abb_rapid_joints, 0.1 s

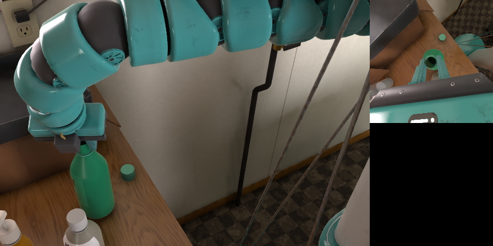R joints -118 31 20 -1 -25 -31 -76, 246 436 205, 37 -18 -91, -45 -89 0, 26. Torso joints 871. Camera -278 516 713, 64 -36 -68, -48 -88 0
MoveAbsJ [-117.9,30.9,20.4,-1.0,-25.4,-31.2,-76.2], vmax, fine, tool0;
g_MoveTo 25.6;
Set_torso [871.3];

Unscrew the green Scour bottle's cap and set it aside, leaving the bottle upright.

MoveAbsJ [-117.8,30.7,20.1,-0.7,-24.8,-31.9,-74.5], vmax, fine, tool0;
g_MoveTo 0.2;
